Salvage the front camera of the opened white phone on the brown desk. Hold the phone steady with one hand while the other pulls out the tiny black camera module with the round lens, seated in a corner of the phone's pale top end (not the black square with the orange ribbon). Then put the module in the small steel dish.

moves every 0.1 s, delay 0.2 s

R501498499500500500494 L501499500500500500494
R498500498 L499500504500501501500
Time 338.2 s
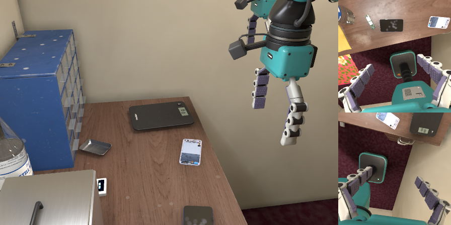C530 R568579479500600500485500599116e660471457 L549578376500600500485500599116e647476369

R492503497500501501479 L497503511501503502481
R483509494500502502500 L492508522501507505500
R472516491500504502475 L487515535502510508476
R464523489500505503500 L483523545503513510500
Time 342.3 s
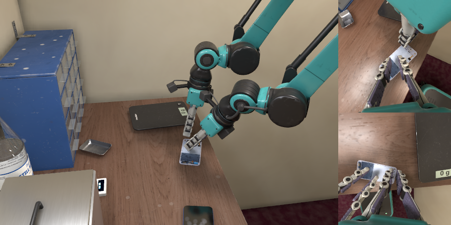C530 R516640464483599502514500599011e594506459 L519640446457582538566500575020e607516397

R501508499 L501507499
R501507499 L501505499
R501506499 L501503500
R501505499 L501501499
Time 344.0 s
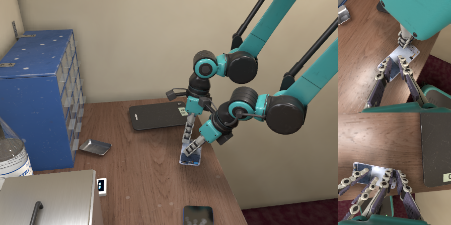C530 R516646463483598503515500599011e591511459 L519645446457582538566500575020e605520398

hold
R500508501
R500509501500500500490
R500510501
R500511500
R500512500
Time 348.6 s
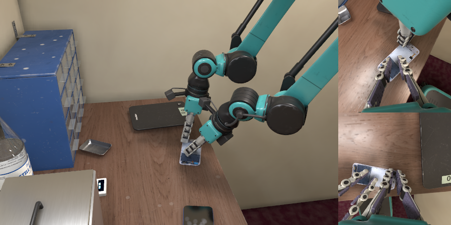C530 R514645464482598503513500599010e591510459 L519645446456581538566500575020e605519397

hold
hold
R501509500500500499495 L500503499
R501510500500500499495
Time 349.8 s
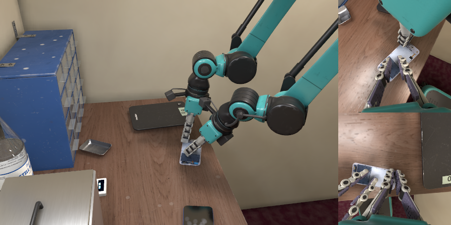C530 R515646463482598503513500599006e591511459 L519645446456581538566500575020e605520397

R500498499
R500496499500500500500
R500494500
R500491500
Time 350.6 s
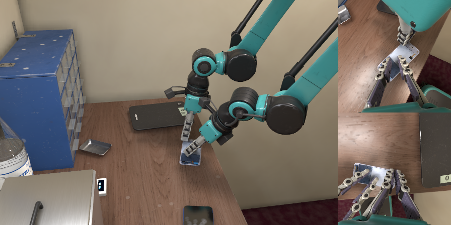C530 R514644464483598503513500599005e592509459 L519645446456582538566500575020e605519397

hold
hold
R500497500
hold
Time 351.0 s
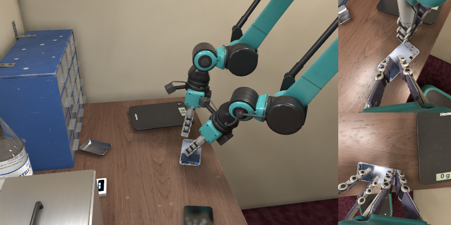C530 R515639463482598503513500599005e594506458 L519645446456582538566500575020e605519397

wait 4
R500499499
hold
hold
R498498499500500501500 L500500499
R495497498500500502500 L501497498
R486494496500499504500 L502491497
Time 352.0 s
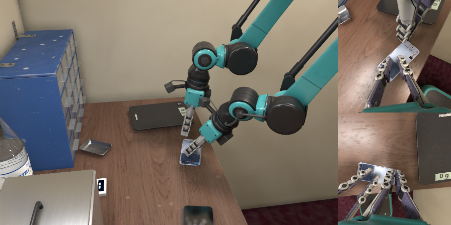C530 R514639463482598503513500599005e594506459 L519645446456582538566500575020e605519397

R476492494501499506500 L504484495
R466490493501498509500 L506478493
R457490491501498512500 L507476491
R449491490501498514500 L507476490
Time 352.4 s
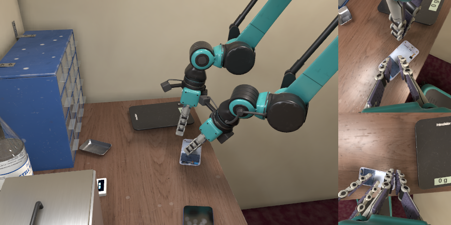C530 R509638462478598503512500599005e594506458 L519642445457582538566500575020e606518397

R444492489501498516500 L508478488
R439494488501497517500 L509479486
R436495488501497518500 L510481484
R432497487501497519500 L510483482
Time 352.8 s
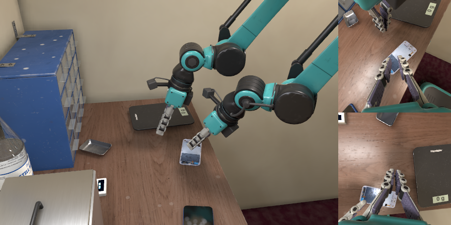C530 R493636460464593503510500600005e591510456 L521635442457582537566500575020e609511395

R430498486501497520500 L510485481
R429500486501497520500 L510487480
R431502486501497520500 L511489481
R438504488501497518500 L510491483
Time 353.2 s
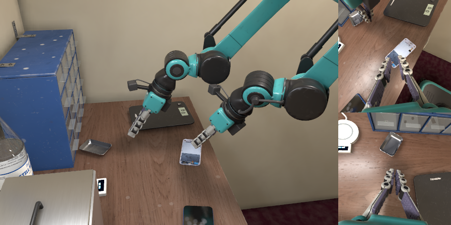C530 R471635456447585503506501600005e586518455 L524630436457582538566500575020e612505391

R448506490501497516500 L508493485
R462506492501498512500 L506494488
R474505494501499509500 L505496492
R486503496
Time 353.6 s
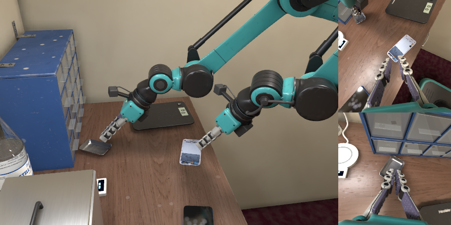C530 R451637452432574502503500600005e581532453 L527628431457582538566500575020e614502388

L502498497
hold
R500498500
hold
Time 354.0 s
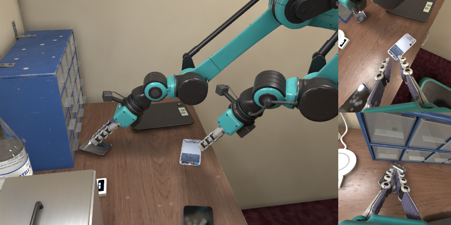C530 R446639451428570502503500600005e579539453 L528627429457582538566500575020e615501387

hold
R501503499
R500509499
R500513498
R500514499
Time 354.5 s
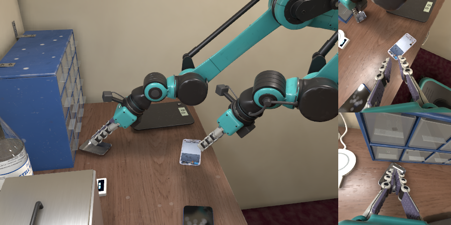C530 R446640451428569502503500600005e579540453 L528627429457582538566500575020e615501387

R501511499
R501508499
R501505499
hold
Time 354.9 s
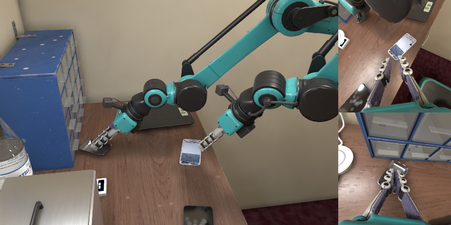C530 R445644451428569502503500600005e578544452 L528627429457582538566500575020e615501387

hold
hold
R501501500500500500506
hold
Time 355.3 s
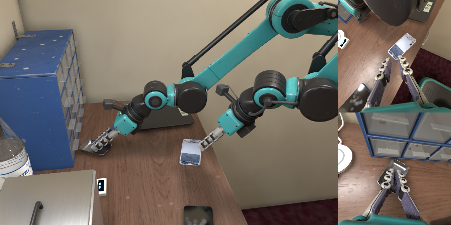C530 R445645451428569502503500600005e577545452 L528627429457582538566500575020e614501387

hold
hold
R501498499
R501495499
R501490499
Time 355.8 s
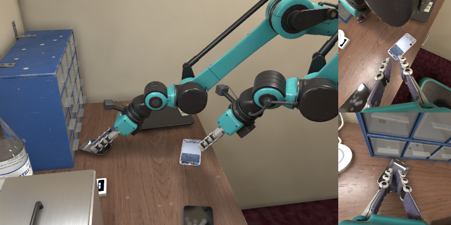C530 R445646451428569502503500600012e577545453 L528627429457582538566500575020e614501387

R501482499
R502473500500500500514
R505466500
R510462502500500500528
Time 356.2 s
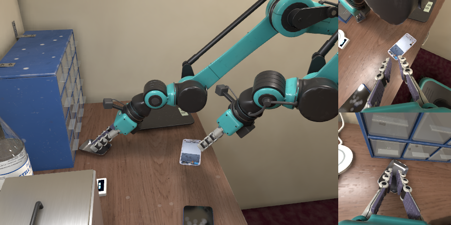C530 R445644451428569502503500600012e578544452 L528627429457582538566500575020e614501387

R517462503
R522465504
R522472503
R519480503
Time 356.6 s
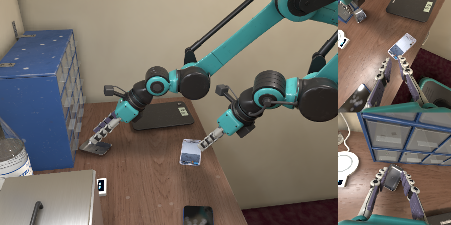C530 R448633452428569502503500600040e580533453 L528627429457582538566500575020e614501387

hold
R507494501
hold
hold
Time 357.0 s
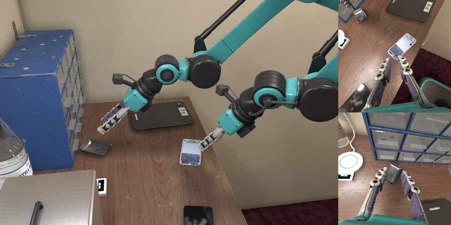C530 R454626453428569502503500600040e584524453 L528627429457582538566500575020e614501387

hold
hold
hold
hold
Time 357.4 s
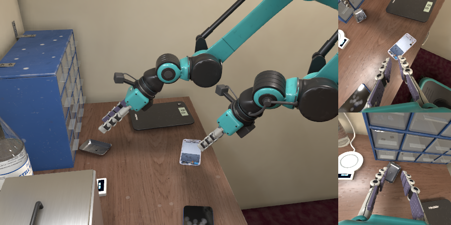C530 R454626453428569502503500600040e584523454 L528627429457582538566500575020e614501387

hold
hold
hold
hold
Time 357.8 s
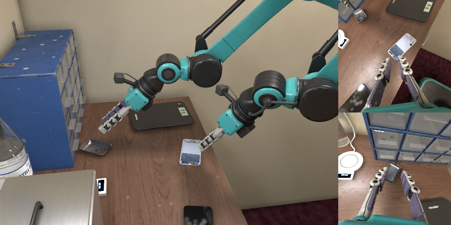C530 R454626453428569502503500600040e584523453 L528627429457582538566500575020e614501387

hold
hold
hold
hold
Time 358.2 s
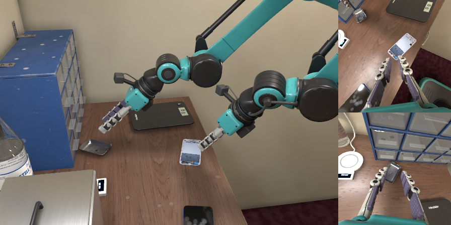C530 R454626453428569502503500600040e584523453 L528627429457582538566500575020e614501387

done
